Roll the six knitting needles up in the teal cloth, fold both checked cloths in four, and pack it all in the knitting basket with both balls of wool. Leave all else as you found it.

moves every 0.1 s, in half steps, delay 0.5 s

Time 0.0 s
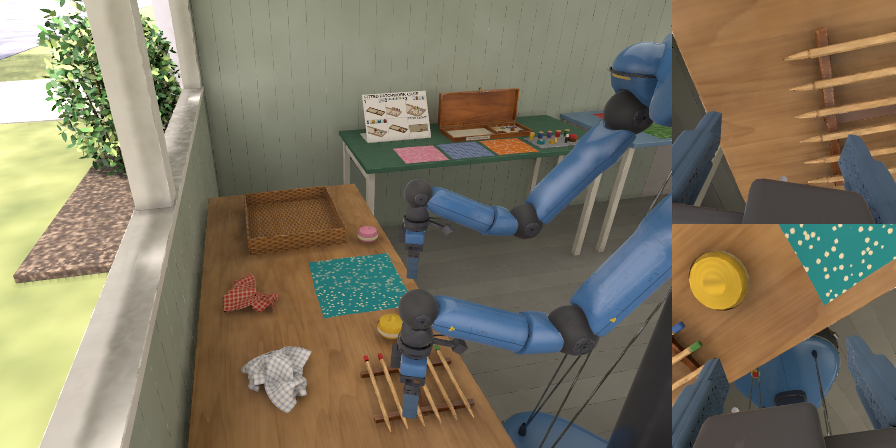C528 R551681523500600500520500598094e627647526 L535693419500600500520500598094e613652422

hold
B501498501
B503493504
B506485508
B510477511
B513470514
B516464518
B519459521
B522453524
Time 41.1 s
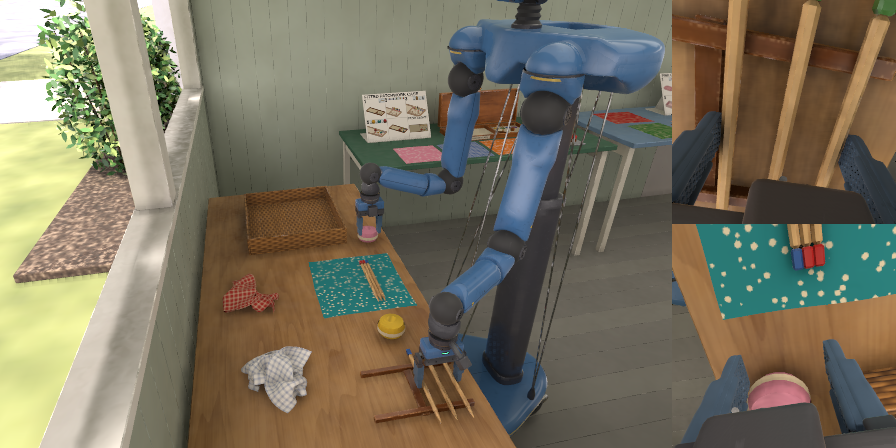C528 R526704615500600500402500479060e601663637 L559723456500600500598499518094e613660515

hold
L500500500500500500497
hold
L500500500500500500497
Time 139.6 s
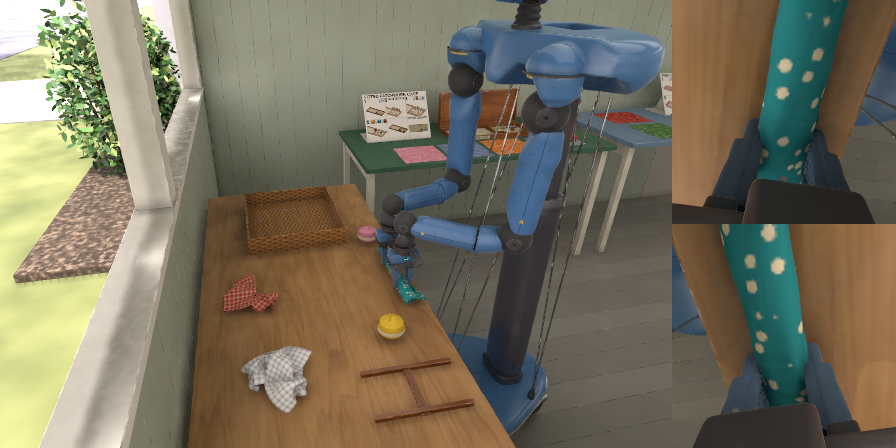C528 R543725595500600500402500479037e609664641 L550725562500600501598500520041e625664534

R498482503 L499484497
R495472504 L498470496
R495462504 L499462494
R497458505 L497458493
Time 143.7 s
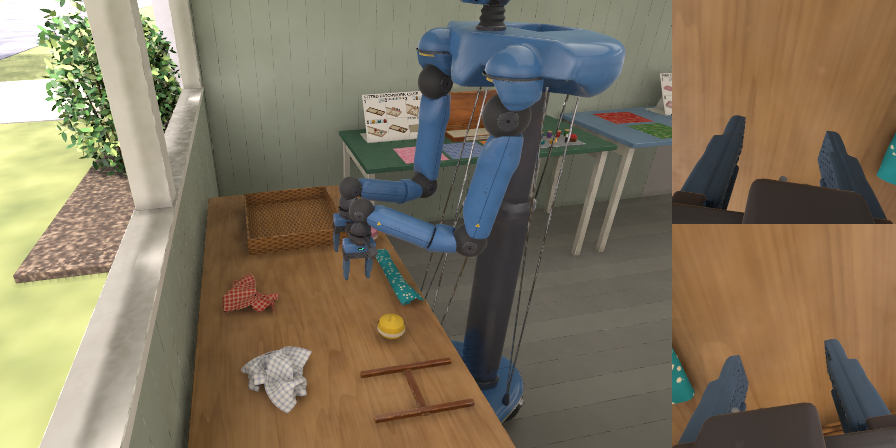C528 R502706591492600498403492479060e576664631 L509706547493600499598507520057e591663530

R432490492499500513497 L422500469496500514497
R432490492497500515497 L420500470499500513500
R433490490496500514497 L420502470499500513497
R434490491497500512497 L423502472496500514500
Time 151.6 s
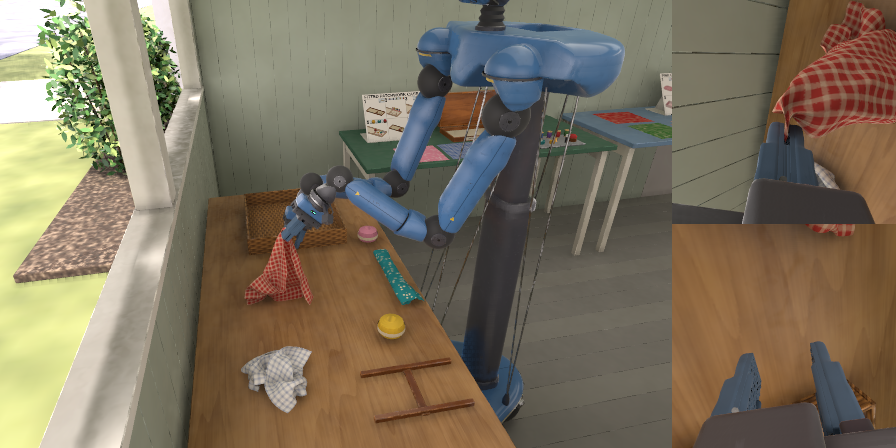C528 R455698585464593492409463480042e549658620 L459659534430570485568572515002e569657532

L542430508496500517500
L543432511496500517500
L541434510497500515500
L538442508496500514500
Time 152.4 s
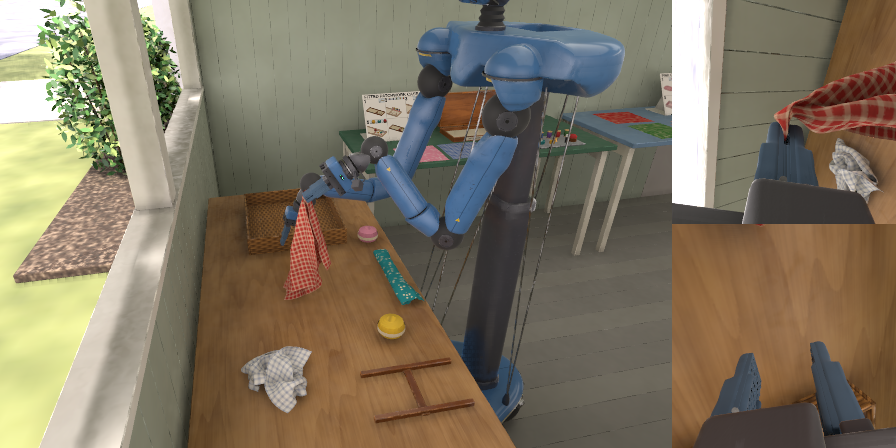C528 R455698585464593492409463480042e549658620 L476630538416551482550586511002e576659534

L502494501499500502500
hold
hold
hold
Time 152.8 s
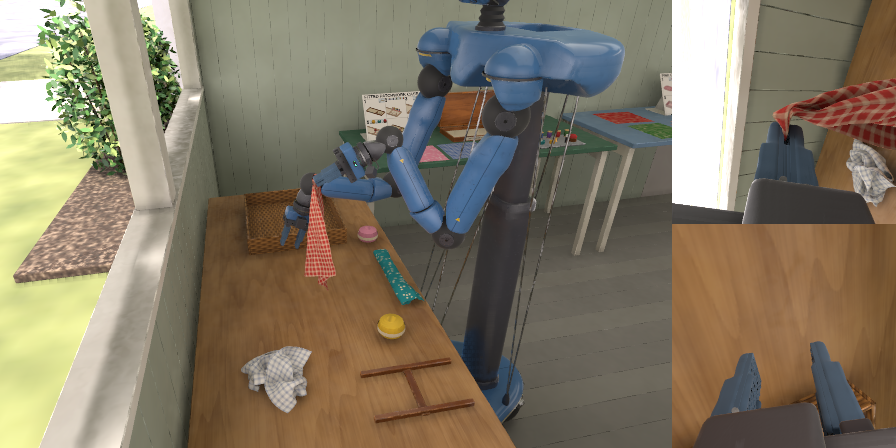C528 R455698585464593492409463480042e549658620 L483620540412543481542590509002e577660536

hold
hold
hold
L500500500
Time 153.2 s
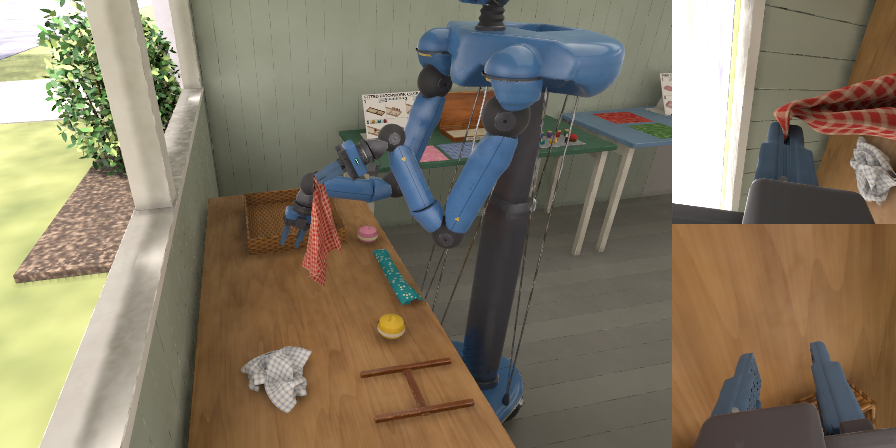C528 R455698585464593492409463480042e549658620 L483618540412542481542591509002e577660536

hold
hold
hold
hold
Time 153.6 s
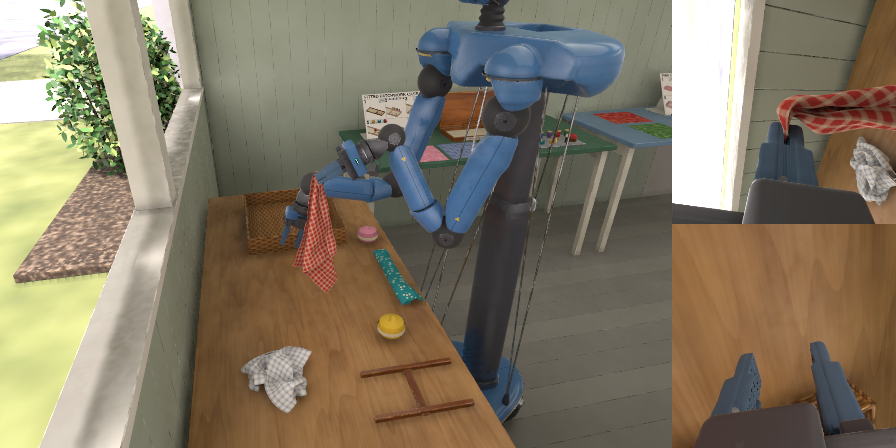C528 R455698585464593492409463480042e549658620 L483618540412542481542591509002e577660536

hold
hold
hold
hold
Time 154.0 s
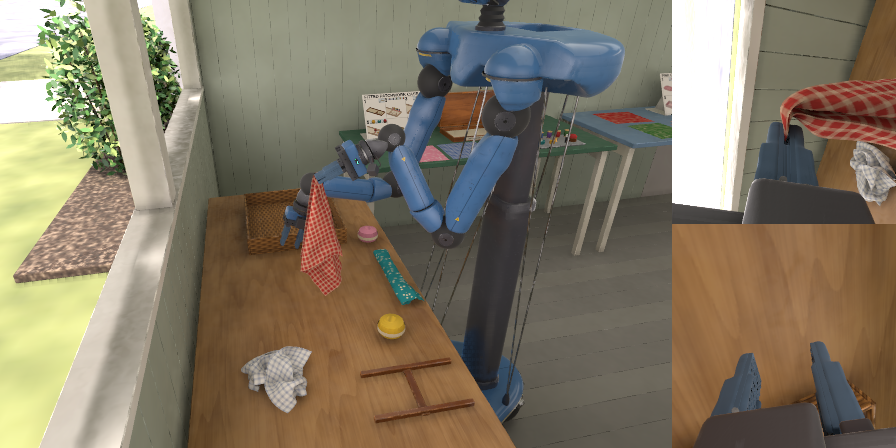C528 R455698585464593492409463480042e549658620 L483618540412542481542591509002e577660536

hold
hold
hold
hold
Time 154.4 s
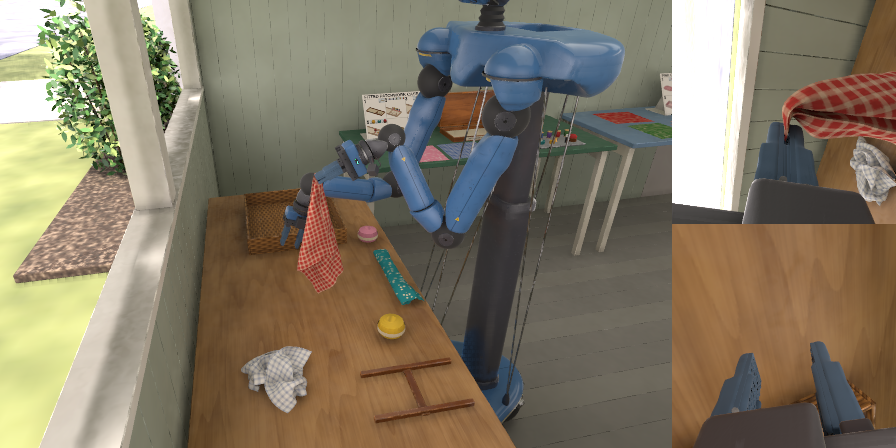C528 R455698585464593492409463480042e549658620 L483618540412542481542591509002e577660536

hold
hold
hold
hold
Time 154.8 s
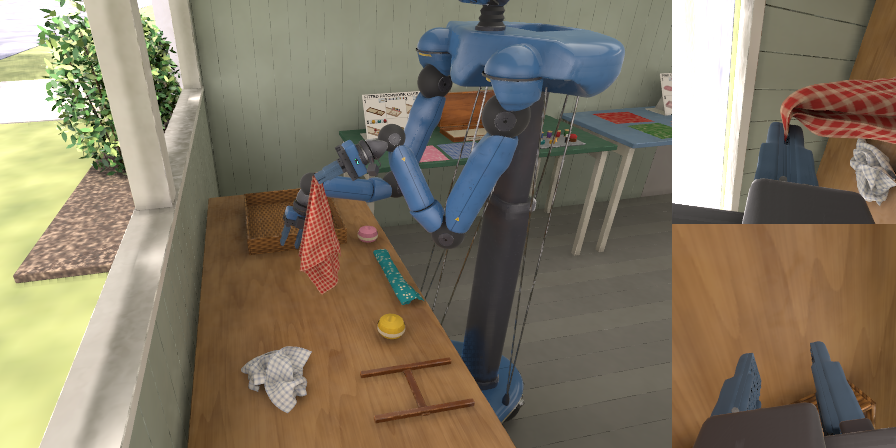C528 R455698585464593492409463480042e549658620 L483618540412542481542591509002e577660536

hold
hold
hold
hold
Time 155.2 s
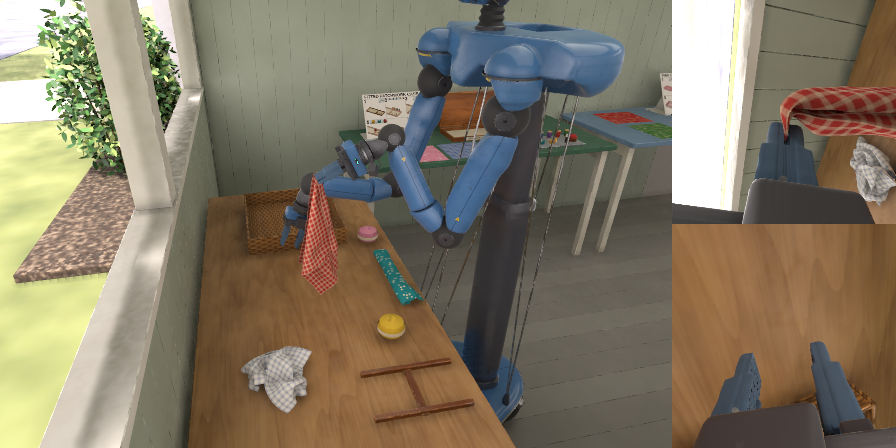C528 R455698585464593492409463480042e549658620 L483618540412542481542591509002e577660536

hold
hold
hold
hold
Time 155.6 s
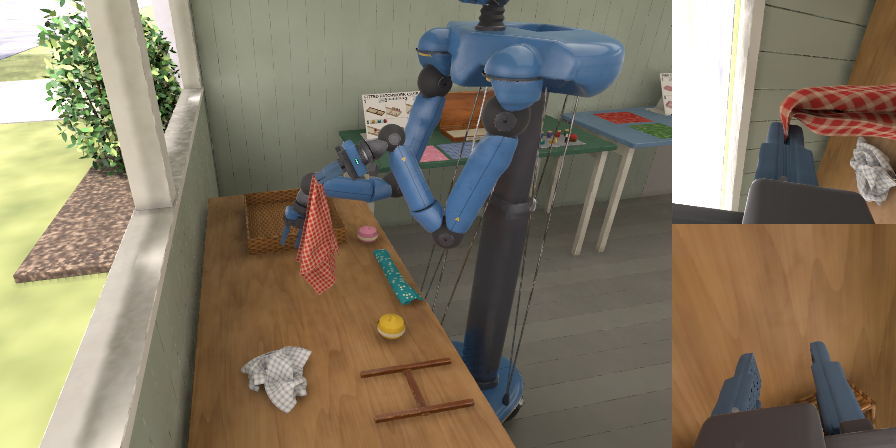C528 R455698585464593492409463480042e549658620 L483618540412542481542591509002e577660536

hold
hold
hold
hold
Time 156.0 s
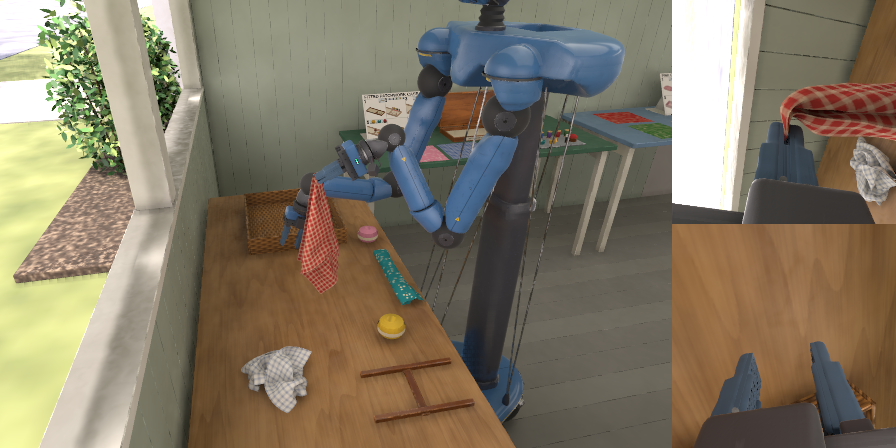C528 R455698585464593492409463480042e549658620 L483618540412542481542591509002e577660536

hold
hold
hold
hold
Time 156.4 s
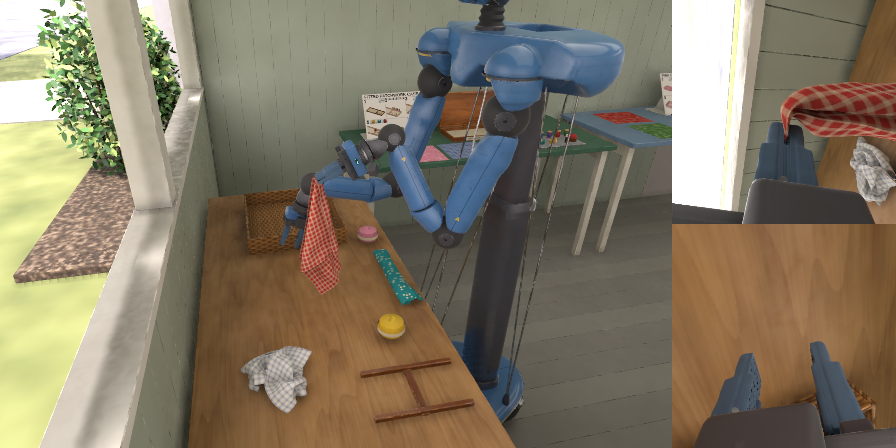C528 R455698585464593492409463480042e549658620 L483618540412542481542591509002e577660536

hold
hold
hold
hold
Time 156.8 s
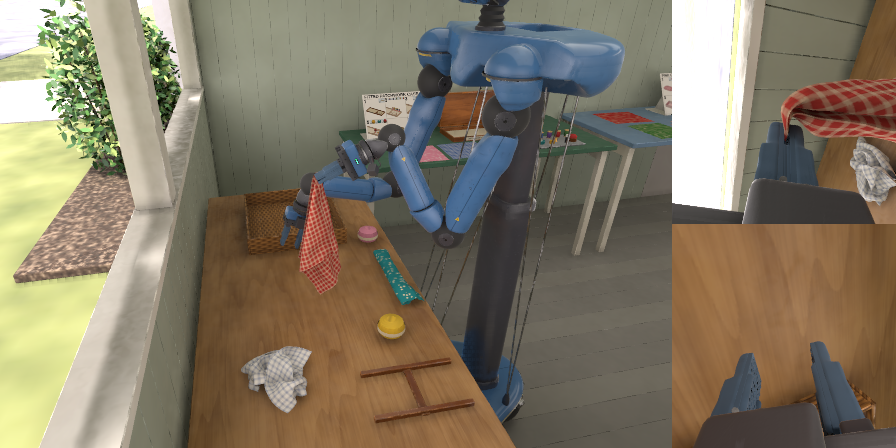C528 R455698585464593492409463480042e549658620 L483618540412542481542591509002e577660536

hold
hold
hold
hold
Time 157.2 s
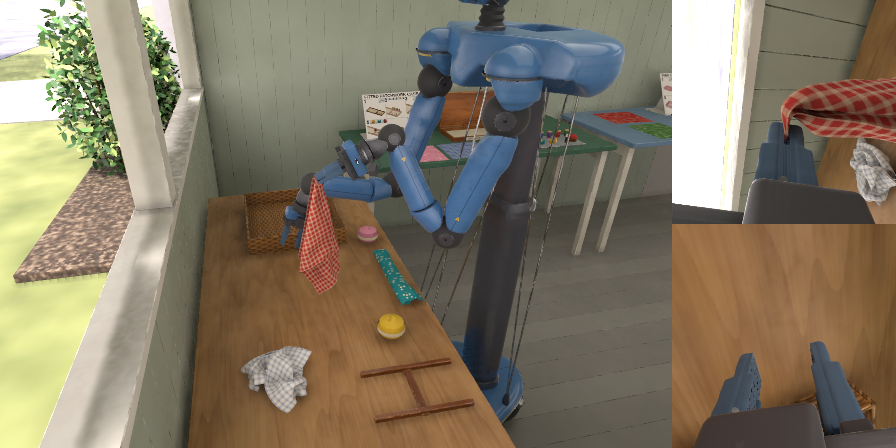C528 R455698585464593492409463480042e549658620 L483618540412542481542591509002e577660536

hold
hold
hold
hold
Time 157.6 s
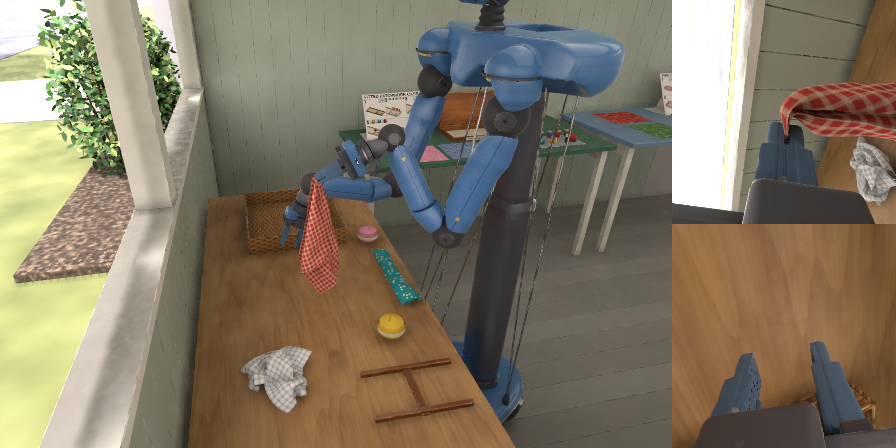C528 R455698585464593492409463480042e549658620 L483618540412542481542591509002e577660536

R504496500497500498500 L500500500500504500500
R507494500495500497500 L500498500500508500500
R509494501492500495500 L499498497500512500500
R512494503490500493500 L499498497502516501500
R515492503488498492500 L500498500502518501500
R517490504487498491500 L500498500500520500500
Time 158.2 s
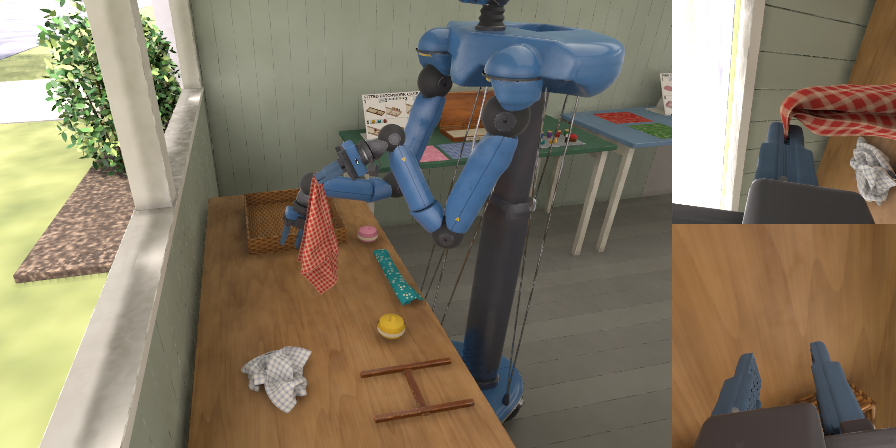C528 R455698585464593492409463480042e549658620 L483618540411542481542591509002e577660536

R517490504487498491500 L499496497500522500500
R518490502485498490500 L499496497500524500500
R518488502483498489500 L498498499500524500500
R519488503483498489500 L498498499500526500500
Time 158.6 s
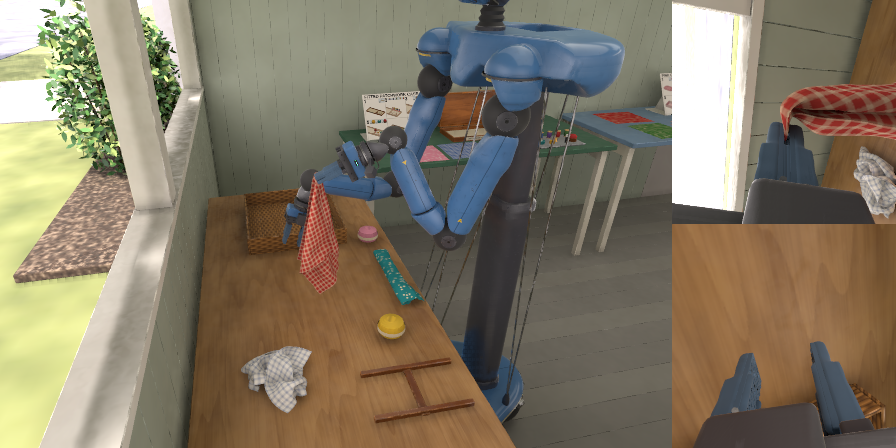C528 R458696585468594485408465482042e550658621 L483618539410542491542591505002e578660534

R519486503483498489500 L499498497500528500500
R521488504483498489500 L499498497500528500500
R521488504483498489500 L499498497500526500500
R519488503483498489500 L499498497500526500500
